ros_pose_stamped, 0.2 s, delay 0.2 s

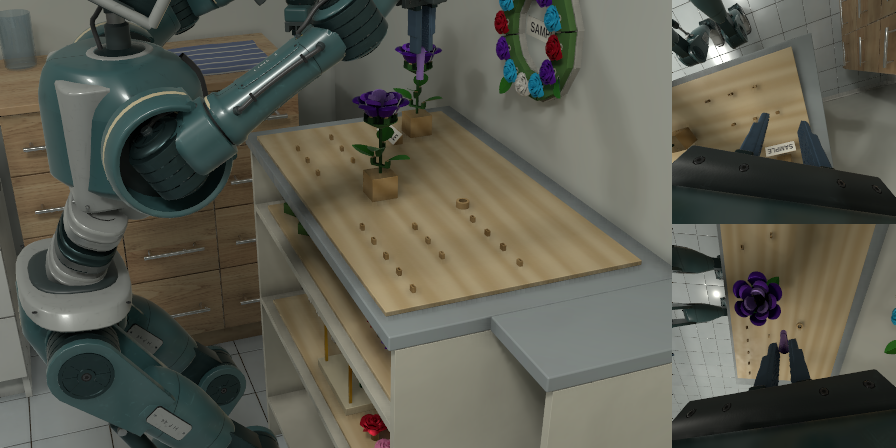R 520 -61 300, 1 1 -100, 97 25 1, 14. L 445 323 179, 1 -1 -100, 54 84 0, 41. Base. Camera -158 -1390 713, 32 83 -45, 93 -37 -2
right_pose: {position: {x: 0.5200, y: -0.0606, z: 0.3000}, orientation: {x: 0.614, y: 0.789, z: 0.006, w: 0.001}}
right_gripper: {position: 0.0141}
left_pose: {position: {x: 0.4448, y: 0.3234, z: 0.1791}, orientation: {x: 0.281, y: 0.960, z: -0.002, w: 0.004}}
left_gripper: {position: 0.0410}
base: {forward: 0.0000, left: 0.0000, turn_left: 0.000}

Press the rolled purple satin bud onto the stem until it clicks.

right_pose: {position: {x: 0.4724, y: -0.0157, z: 0.2963}, orientation: {x: 0.240, y: 0.971, z: -0.002, w: -0.002}}
right_gripper: {position: 0.0104}
left_pose: {position: {x: 0.4448, y: 0.3235, z: 0.1793}, orientation: {x: 0.282, y: 0.960, z: -0.002, w: 0.004}}
